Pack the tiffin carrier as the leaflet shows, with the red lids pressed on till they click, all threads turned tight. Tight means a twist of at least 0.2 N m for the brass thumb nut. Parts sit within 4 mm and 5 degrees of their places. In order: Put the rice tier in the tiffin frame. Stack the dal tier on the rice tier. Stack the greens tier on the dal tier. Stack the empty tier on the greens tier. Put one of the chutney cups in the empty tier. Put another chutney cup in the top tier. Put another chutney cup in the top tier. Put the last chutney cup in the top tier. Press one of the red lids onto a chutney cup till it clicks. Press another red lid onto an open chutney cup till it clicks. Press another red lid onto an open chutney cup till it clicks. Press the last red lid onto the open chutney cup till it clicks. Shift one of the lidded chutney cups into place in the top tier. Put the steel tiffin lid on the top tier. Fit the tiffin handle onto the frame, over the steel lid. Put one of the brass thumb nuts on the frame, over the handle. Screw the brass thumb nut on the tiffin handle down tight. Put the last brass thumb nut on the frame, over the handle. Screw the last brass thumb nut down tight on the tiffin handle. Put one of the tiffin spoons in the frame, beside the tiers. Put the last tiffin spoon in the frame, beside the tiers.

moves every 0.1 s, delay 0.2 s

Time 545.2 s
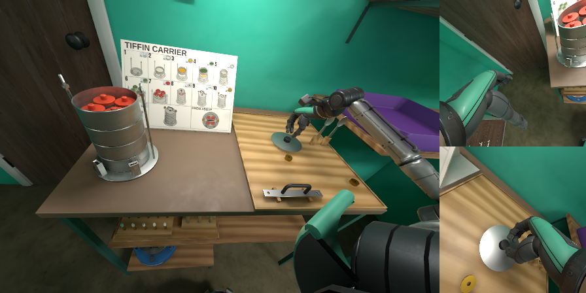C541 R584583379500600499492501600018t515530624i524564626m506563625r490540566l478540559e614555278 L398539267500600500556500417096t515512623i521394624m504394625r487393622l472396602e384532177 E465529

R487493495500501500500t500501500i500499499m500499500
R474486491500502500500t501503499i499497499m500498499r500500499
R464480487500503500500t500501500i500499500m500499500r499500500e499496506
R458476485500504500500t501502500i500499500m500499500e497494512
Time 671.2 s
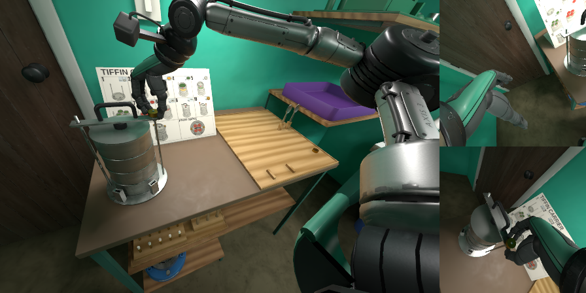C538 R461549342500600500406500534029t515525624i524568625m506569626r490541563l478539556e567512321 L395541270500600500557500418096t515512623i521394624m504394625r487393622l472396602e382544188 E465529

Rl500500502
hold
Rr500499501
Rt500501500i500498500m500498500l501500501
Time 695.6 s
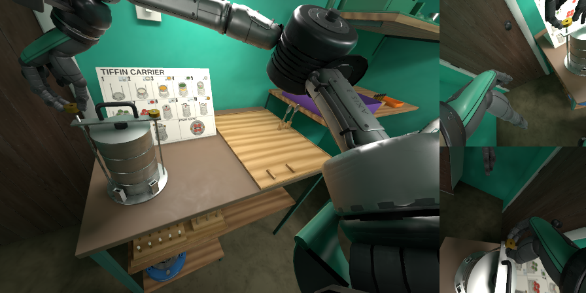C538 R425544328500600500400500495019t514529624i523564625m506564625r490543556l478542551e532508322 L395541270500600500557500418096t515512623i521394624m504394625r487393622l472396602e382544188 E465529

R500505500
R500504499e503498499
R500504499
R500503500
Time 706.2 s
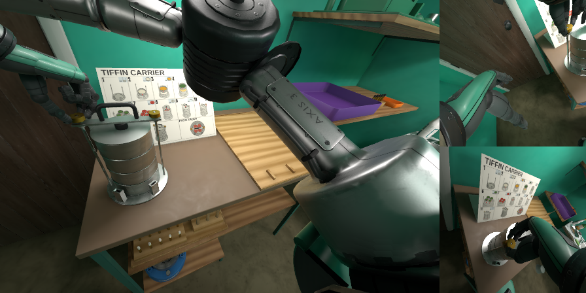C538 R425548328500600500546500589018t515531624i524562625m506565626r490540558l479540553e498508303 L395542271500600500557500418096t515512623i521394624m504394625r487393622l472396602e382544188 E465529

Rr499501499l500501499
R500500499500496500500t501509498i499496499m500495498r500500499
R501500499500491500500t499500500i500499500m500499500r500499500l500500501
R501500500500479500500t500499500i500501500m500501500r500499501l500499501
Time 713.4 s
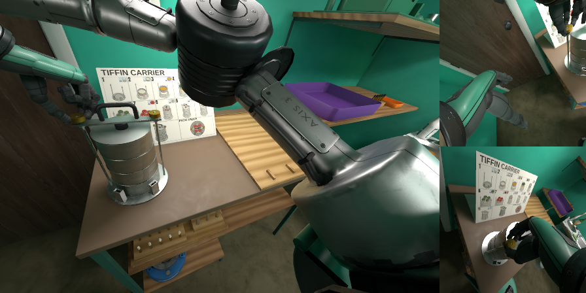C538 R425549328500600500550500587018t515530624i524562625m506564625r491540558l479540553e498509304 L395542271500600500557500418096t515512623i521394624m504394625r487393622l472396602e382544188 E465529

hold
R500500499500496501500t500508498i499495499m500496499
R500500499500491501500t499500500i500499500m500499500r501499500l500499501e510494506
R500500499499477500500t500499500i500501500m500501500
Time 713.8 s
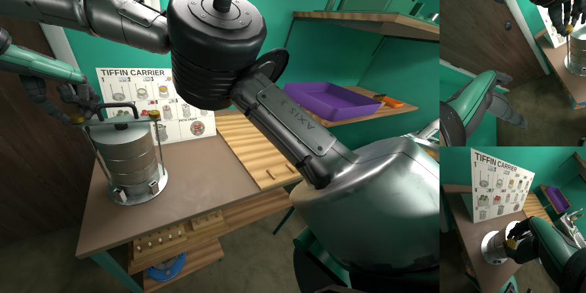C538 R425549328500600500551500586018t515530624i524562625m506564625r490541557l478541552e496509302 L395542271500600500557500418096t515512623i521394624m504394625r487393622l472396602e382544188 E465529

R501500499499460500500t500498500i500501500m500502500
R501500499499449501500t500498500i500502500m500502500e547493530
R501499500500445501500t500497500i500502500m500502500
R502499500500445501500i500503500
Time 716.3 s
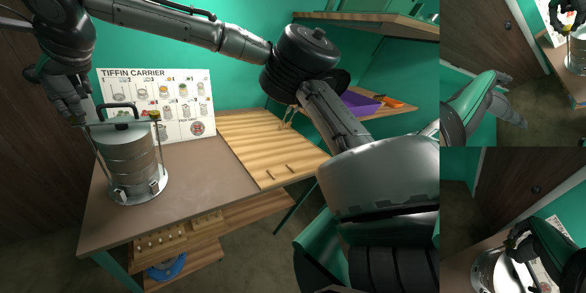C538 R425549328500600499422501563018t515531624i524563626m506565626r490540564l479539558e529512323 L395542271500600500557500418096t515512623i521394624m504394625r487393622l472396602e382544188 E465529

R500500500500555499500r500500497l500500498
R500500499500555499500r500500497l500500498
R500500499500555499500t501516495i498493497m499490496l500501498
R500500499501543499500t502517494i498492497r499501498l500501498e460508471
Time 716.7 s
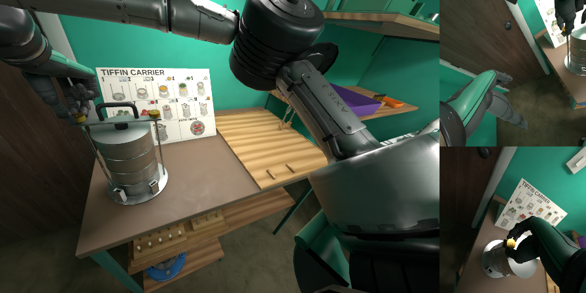C538 R425548328500600499493500600018t515530624i525561625m507564625r491540561l479539555e512505313 L395541270500600500557500418096t515512623i521394624m504394625r487393622l472396602e382544188 E465529

R500500498501521499500l500501498
Rm499489496r500501498
Rr500501499l500501499
hold
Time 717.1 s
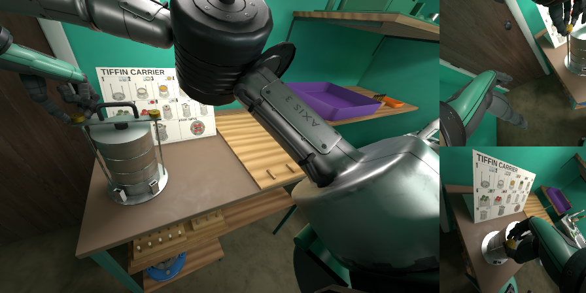C538 R425548328500600501551499586017t515530624i524561625m507564626r490540558l479541552e497508302 L395541270500600500557500418096t515512623i521394624m504394625r487393622l472396602e382544188 E465529

R500500499499496500500t501509498i499496499m500495498
R500500499499491500500t499500500i500500501m501500500r500500501l500499500
R500500499499478501500t500499500i500501500m500501500
R501500499499460501500t499498500i500501500m500502500
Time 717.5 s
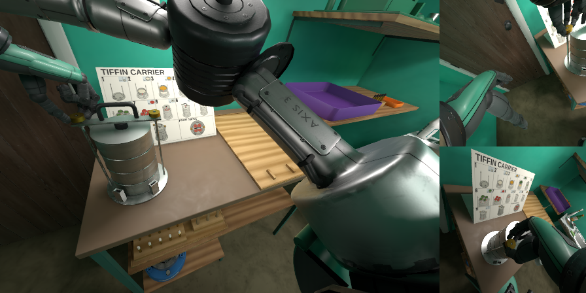C538 R425548328500600500550499587018t515530624i524562625m506564626r490541557l478541552e497508302 L395541270500600500557500418096t515512623i521394624m504394625r487393622l472396602e382544188 E465529

R501500499500449501500t500498500i500501499m500502500
R502500499500445501500t499497500i500502500m500503500
R502500499499445501500t500497500i500503500m500503500
R501499499499445501500t500498500i500503500
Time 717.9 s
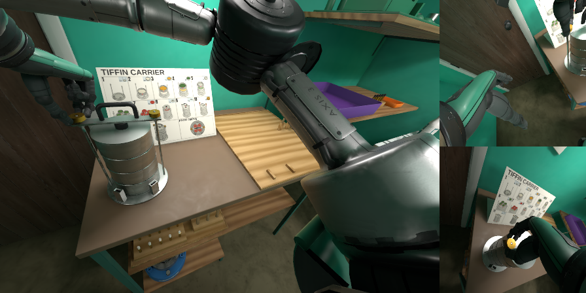C538 R425549328500600500490500599023t515527624i525565626m507567626r490541558l478540552e515507315 L395541270500600500557500418096t515512623i521394624m504394625r487393622l472396602e382544188 E465529

R501499500500445501500i500501500
R501499501500445501500i499501499r500499503l501499503
R501499501499445501500r500498503
R501499502499445501500i500501500l501499503e504525508
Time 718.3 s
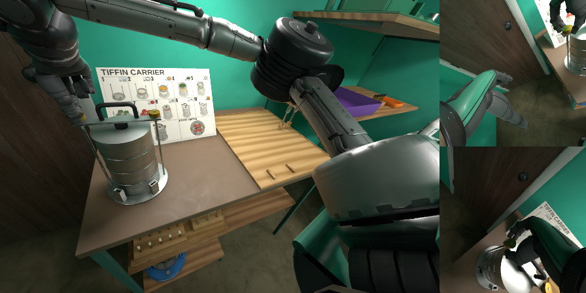C538 R425548327501600500427500568028t515525624i525568626m507569626r490541558l478540552e527513323 L395541270500600500557500418096t515512623i521394624m504394625r487393622l472396602e382544188 E465529

R500499502499457501500m500500499r500500502l500500503
R499500501499479501500r500500502l500500503
Rr500500502l500500503
Ri499500500r500500502
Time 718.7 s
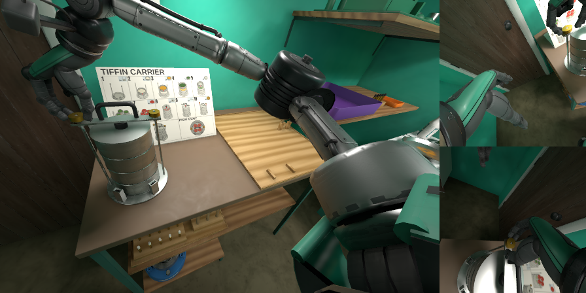C538 R426548328500600501400500500029t515525624i524568625m507569626r490539561l479539555e531523326 L395541270500600500557500418096t515512623i521394624m504394625r487393622l472396602e382544188 E465529

R501499500r500500502l500500502
hold
Rr500500502
hold
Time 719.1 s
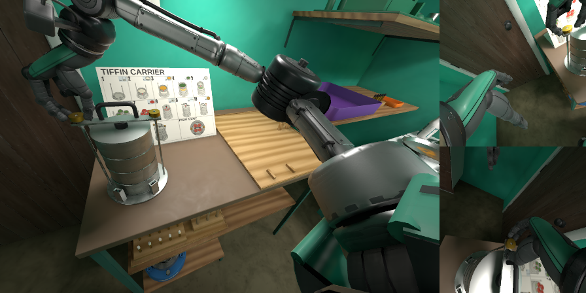C538 R426548328500600500400500495029t515525624i524569625m507569625r490539564l478539559e530523326 L395541270500600500557500418096t515512623i521394624m504394625r487393622l472396602e382544188 E465529

R501500500r500501501
hold
hold
hold
R500500500500501500500t500504500i500495500m500496500
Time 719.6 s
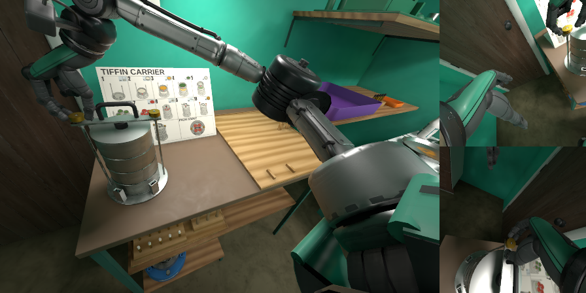C538 R426548328500600500400500495029t515525624i523569625m507569625r490540566l478539559e531523326 L395541270500600500557500418096t515512623i521394624m504394625r487393622l472396602e382544188 E465529

R500500500500503500500
R501499500500506500500t500504500i500495500m500495500
R501499500500512500500t500504500i500500499m499500500
R501500500500529500500m500501500e505483497
R501501500500546499500t500499500i500497500m500499500
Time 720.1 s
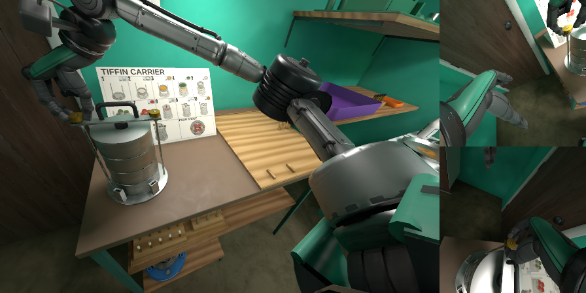C538 R426548328500600500400500500023t515529624i524566626m507567625r490540566l478539559e531523326 L395541270500600500557500418096t515512623i521394624m504394625r487393622l472396602e382544188 E465529

R500499498501553499500t501506498i499493499m500495498r500500499
R498501498501555499500t501513496i499489498m500492497r500500497l501500497
R498501500500555499500t502517495i498488497m499489496e467478482
R500501501500555500500r500500497
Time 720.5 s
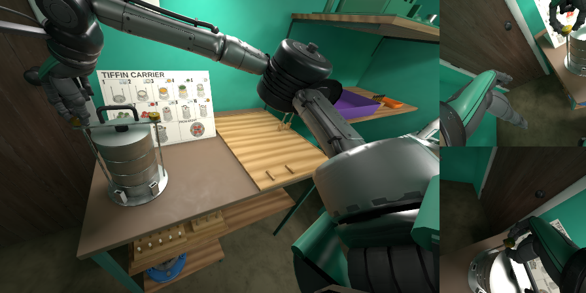C538 R425550328500600500422500563020t515531624i524565626m506567625r490540565l478539559e527514323 L395543271500600500557500418096t515512623i521394624m504394625r487393622l472396602e382545188 E465529

R500501501501556499500r500500497l501500498
R500500501501556498500t502517495m500493498l500500498e453494471
R499501500500555499500i498492497r500500497l500500498e451498467
R499501500500551499500t502518494r499500497l500500498
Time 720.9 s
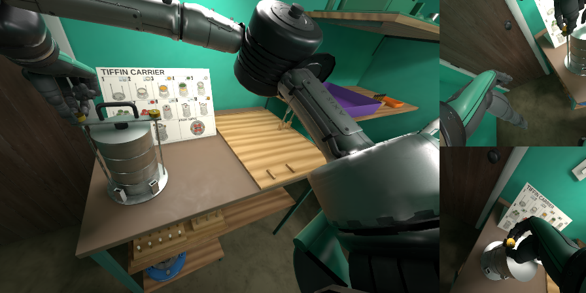C538 R425548328500600500493500600018t515530624i524563625m506564625r491540561l479539556e510508313 L395541270500600500557500418096t515512623i521394624m504394625r487393622l472396602e382544188 E465529

R500501500500532499500e470504476
R500501500500512500500r500501498l500501498
R501500500
hold
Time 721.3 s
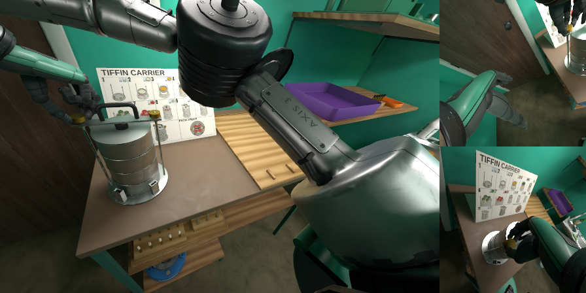C538 R425549328500600500549500587018t514531624i524563625m506564625r490540559l479539553e498509303 L395542271500600500557500418096t515512623i521394624m504394625r487393622l472396602e382544188 E465529

R501500500500498499500t502513496i499494498m500494498
R500501500500494499500t500504499i500498499m500498499
R501501501500487500500t499500500i500501500m500501500
R501501501500470501500t499499500m500501500
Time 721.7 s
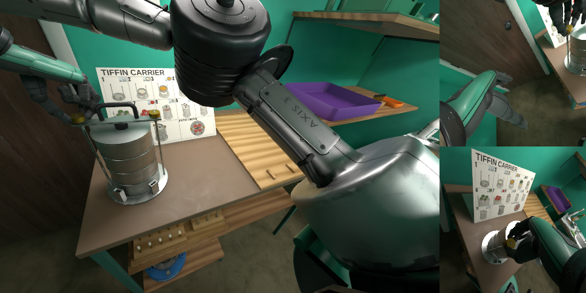C538 R425548328500600500550500587018t515531624i524563625m506565625r491541557l479540552e497508303 L395541271500600500557500418096t515512623i521394624m504394625r487393622l472396602e382544188 E465529

R501501500499453501500t499499500i500502500m500502500
R502499500499446501500t500498500i500503500m500503500e548496530
R503498500500444501500
R502498499500444501500t500499499
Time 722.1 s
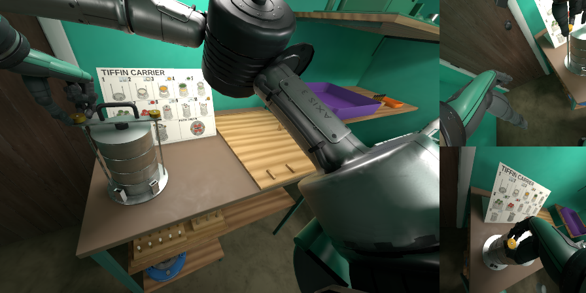C538 R425549328500600500500500600023t514528624i524565625m506566625r491541557l479540552e513506314 L395542271500600500557500418096t515512623i521394624m504394625r487393622l472396602e382544188 E465529

R501499499499444501500i500501500r500499501l500499501e542516522
R501499500499444501500t500499500r500499502
R501498500500444502500i500501500r500499504l500500503
R501499500500444502500t500499501r499500503l500500503
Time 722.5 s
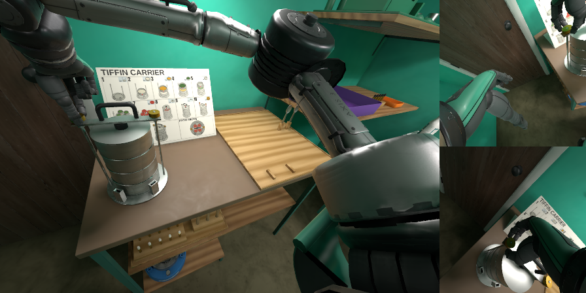C538 R426549328501600500427501569026t514527623i524568625m506569625r491540558l479540553e529513323 L395541271500600500557500418096t515512623i521394624m504394625r487393622l472396602e382544188 E465529

R500498501499448502500r499500503e502522506
R500498501499467502500l500500502
Rr500500501
Rr500500501
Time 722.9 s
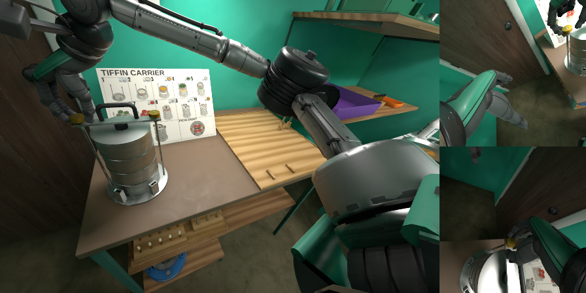C538 R426549328501600500400501506028t514526624i524569625m506569625r490540561l478540556e532521326 L395542271500600500557500418096t515512623i521394624m504394625r487393622l472396602e382544188 E465529

R500500499500500500500r500500502l501500501
R500500500t501499500l501499502
Rr500500502l501499502
Rt501503500i500498500m501497500r500501502l500500502
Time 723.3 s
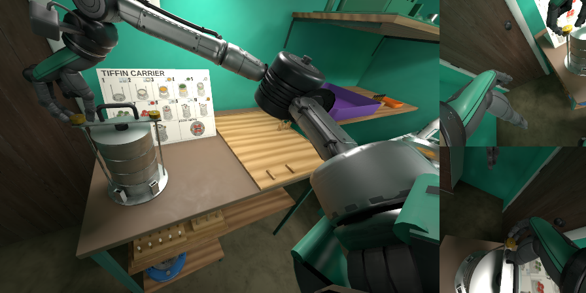C538 R426549328500600500400500495028t514526624i524569625m506569625r490540563l479540557e531522326 L395542271500600500557500418096t515512623i521394624m504394625r487393622l472396602e382545188 E465529

R500500499500501500500t500505500i500496500m501495500
R500500499500503500500l500500501
R500500500500507500500t500504500i499495500m499500500
R500500500500513500500t500502500i499501500m500501500
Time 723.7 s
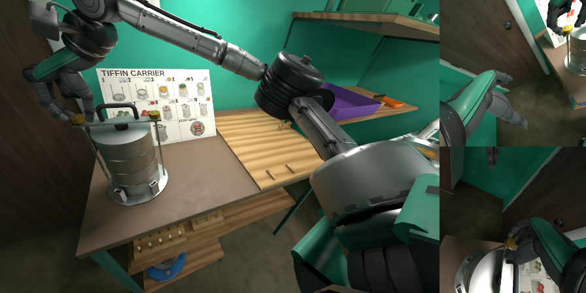C538 R426549328500600500400500495025t515527624i524567625m506567625r490540566l479539559e531522326 L395542271500600500557500418096t515512623i521394624m504394625r487393622l472396602e382545188 E465529

R500500499500529499500t501506498i499497499m500496498l500500499
R500500499500545499500t502512496i499495498m500493497r500500497l501500497
R499500499501553499500t501510497m500493498
R499499499501555500500t501511497i499494499m499492498r500500497e479473485
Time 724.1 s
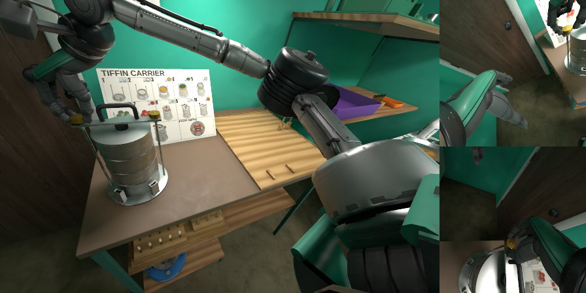C538 R426549328500600499402500519022t515530624i524566625m506567625r490541566l479539560e532519326 L395542271500600500557500418096t515512623i521394624m504394625r487393622l472396602e382545188 E465529

R499499500500555500500t501512497i499493499r500500497l501500497
R499500500500555499500t502514496i499493498m499491497
R499500500500556499500t502517495i499492498r500500497e456488474
R499500501501555499500t501512497i499496499m500494498r500500497l500500498
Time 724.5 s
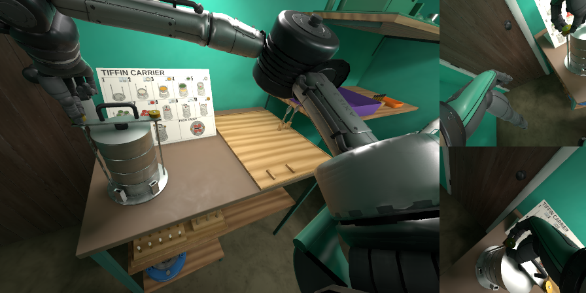C538 R425549328500600499454500589019t515530624i524564625m506565625r490540562l479539556e520507318 L395542271500600500557500418096t515512623i521394624m504394625r487393622l472396602e382544188 E465529

R499499501501555499500t502514496i499496499l500500498
R499500500500551499500t502513496r500501497e453508467
R500500500500532500500t502515495i500495498m500493497l500501498
R500499500500512500500t503517495i499494498m500492497
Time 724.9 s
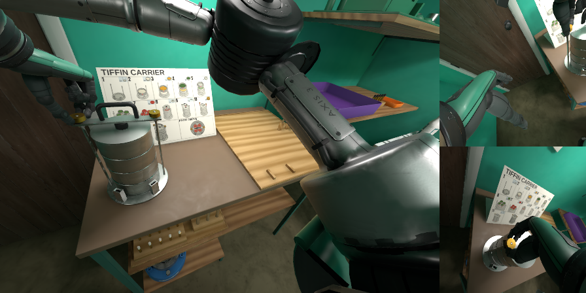C538 R425549328500600500524500597019t514530624i523563625m506565625r490540559l479539553e504507308 L395541270500600500557500418096t515512623i521394624m504394625r487393622l472396602e382544188 E465529

Rt503517495r500501499
Rt502511497i499496499m500494498l500501499
R500500500500498500500t502509498i500497499m500495498
R501500500500494500500t500503499i500499499m500498499
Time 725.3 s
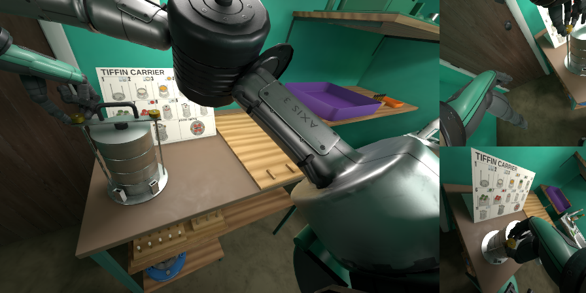C538 R425549328500600500551500586019t514531624i523564625m506565625r490541557l479540552e497508302 L395541270500600500557500418096t515512623i521394624m504394625r487393622l472396602e382544188 E465529

R501500500500487500500t500499500i500501500m500501500r500499500l500499501
R501500500500470501500i500501500
R501500500500454501500t499499500i500502500m500502500e541492528
R502499500499446501500t499498500i500502500m500503500
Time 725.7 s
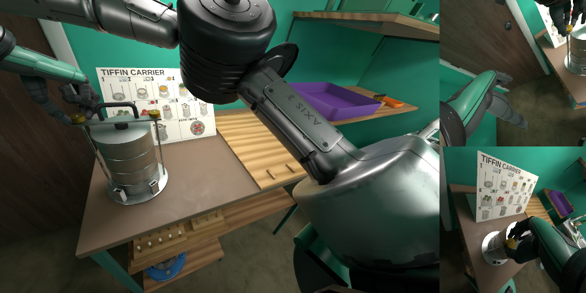C538 R425549328500600500542500591021t515529624i524565625m506565625r490542557l478541551e499508304 L395541270500600500557500418096t515512623i521394624m504394625r487393622l472396602e382544188 E465529

R502499500499445500500i500502500m500503500e548504528
R502500500500445501500i500501500
R501500499500444501500e542515522
R501499499499444501500t500499500r500499502l501500502
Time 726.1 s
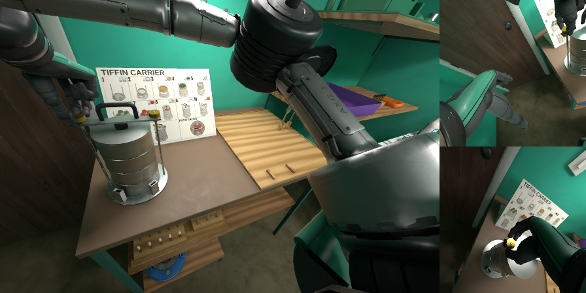C538 R425549328500600500470500595025t514527624i524567625m506568625r490541557l478540552e517506316 L395541270500600500557500418096t515512623i521394624m504394625r487393622l472396602e382544188 E465529

R501498500499445501500t501498500i500501500
R501500501499445501500r500501504
R500500501499449502500r500500504l500500502e501524507
R500500502499468502500
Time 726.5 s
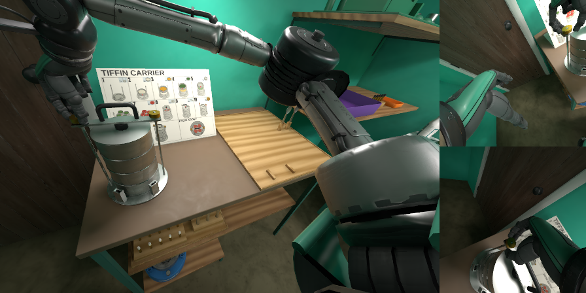C538 R426549328501600500410501543027t514526624i524568625m506569625r491540558l479540553e531515324 L395542271500600500557500418096t515512623i521394624m504394625r487393622l472396602e382544188 E465529

R500499500500488501500r500499503
R500499499l500500502
Rr500500502
Rt500502500i500499501m500497500r499501503l500499504
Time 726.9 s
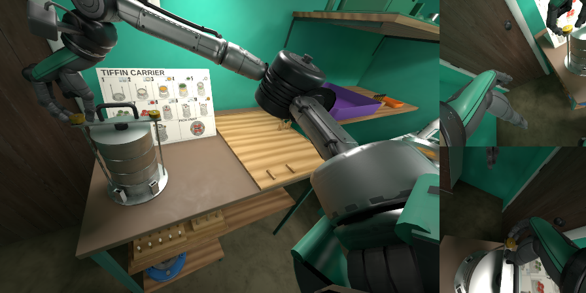C538 R426549328500600500400500495029t515525624i524568625m506569625r491540562l479540555e531522326 L395542271500600500557500418096t515512623i521394624m504394625r487393622l472396602e382544187 E465529

R500500501499501500500t500504500i500497501m500495500
R500500501499503500500t500504500i500496500m500495500
R500500500500506500500t500504500i500494500m500499500
R501500499501512500500t500504500i500499499
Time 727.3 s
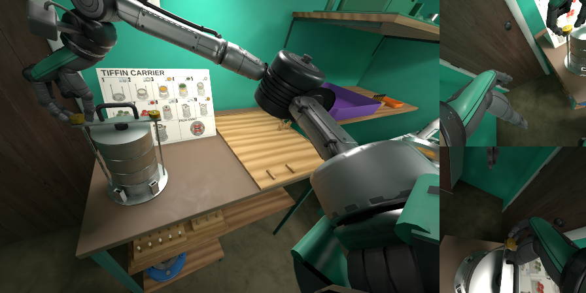C538 R426549328500600500400500496026t515526624i524568626m506567626r490540566l478539559e531522326 L395542271500600500557500418096t515512623i521394624m504394625r487393622l472396602e382544188 E465529

R501500499500529499500t500499500i500499499m500499499
R500500499500546499500t501506498i499496498m500495498r500500499
R499500499500553499500t502512496i498491498m500491497r500500497l501501498e488471488
R499500499500555499500t502518495i498490498m499490497l501501497
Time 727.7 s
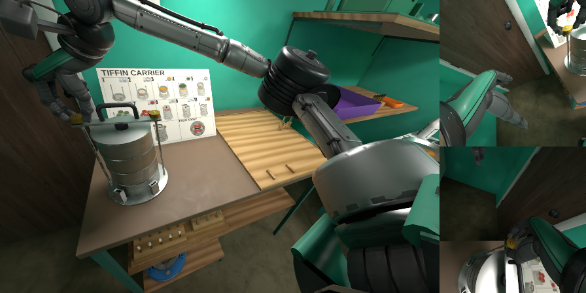C538 R426549328500600500402500519022t514529624i524566625m506566626r490541566l478539559e532519326 L395542271500600500557500418096t515512623i521394624m504394625r487393622l472396602e382544188 E465529

R499500499501556499500t502517495r500500497
R499500500501555500500r500500497l501500498e460481477
R499500501501555500500l501500498
R499500501500555499500i499493498r500500497l500500498
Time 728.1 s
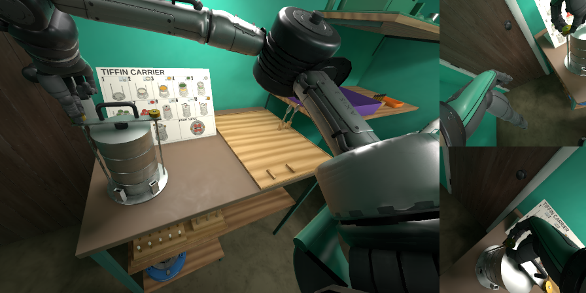C538 R425549328500600499445501584019t514530624i524564625m506564625r490541563l479540557e524508320 L395541270500600500557500418096t515512623i521394624m504394625r487393622l472396602e382544188 E465529

R499500501500555499500l500500498
R499499500500551499500r500501497l500500498
R500499500500533499500
R500500500500512500500r500501497l500501498e489507493
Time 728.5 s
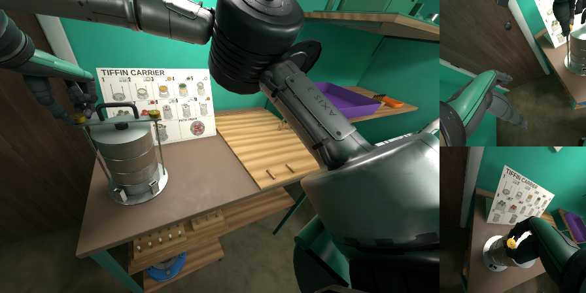C538 R425549328500600500523500597018t514530624i523563625m506564625r490540560l479540554e505506308 L395542271500600500557500418096t515512623i521394624m504394625r487393622l472396602e382544188 E465529

hold
hold
R500500500500494500500t502513496i499495498m500493497r500501499
R500500500500486500500t501504499i500498499m500498499r500501500
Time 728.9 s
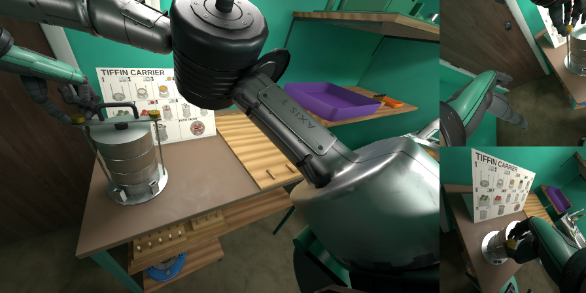C538 R425549328500600500550500586018t514530624i524563625m506564626r490541557l478540552e497510303 L395541271500600500557500418096t515512623i521394624m504394625r487393622l472396602e382544188 E465529

R501500500500470500500t500499500i500501500m500501500r500500501
R501500500499454501500t500499500i500501500m500502500
R501500500499446501500t499499500i500502500m500502500e547497530
R502500500499445500500t499498500i500502500m500503500
